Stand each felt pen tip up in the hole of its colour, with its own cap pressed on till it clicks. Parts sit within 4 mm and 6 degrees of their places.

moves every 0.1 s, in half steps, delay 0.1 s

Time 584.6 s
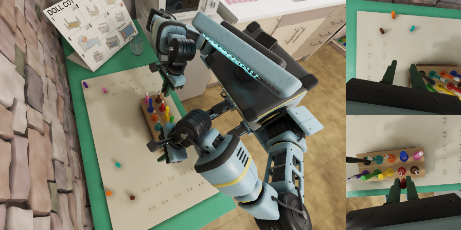C561 R505640354479597488448500586015e493608430 L502639287464593492478500598033e579610244

R494508492 L437564407499506502500
L437566410500506500500
L444562421
L454558437500504503500e485526506
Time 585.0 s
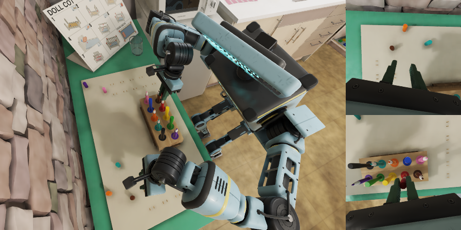C561 R502641350478597487449500586015e493608428 L487655264464593494483500598033e577620242

L466546456e492520504
Re502494504 L481530476e492512504
L491516492
L497506500
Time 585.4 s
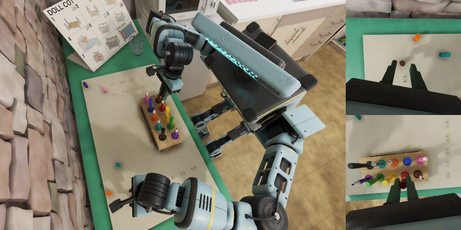C561 R502641350478597487449500586015e493608428 L479665253463593495485500599033e575625243

hold
hold
hold
R500504500 L500504500
R502510501 L500512500
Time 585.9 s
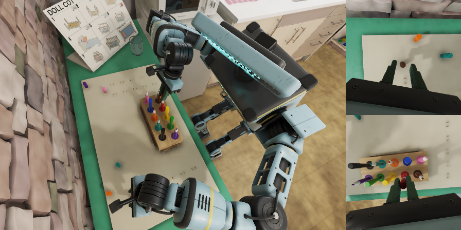C561 R502641350478597487449500586015e493608429 L479666253463593494485500599033e575625243

R502518501 L500522500
R500524500498500499500 L502530501
R500528500 L502530501
R502528501 L500526500500502500500
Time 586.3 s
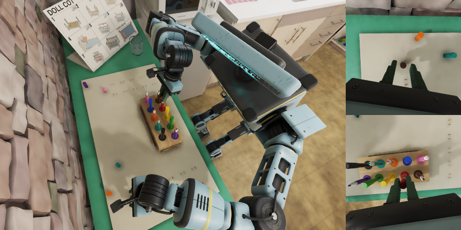C561 R503644350478597487449500586015e493610429 L479670253463593494484500599033e575627243

R500526500 L500518500
R500524500 L502512501
R500522500 L502506501
R500524500 L500502500
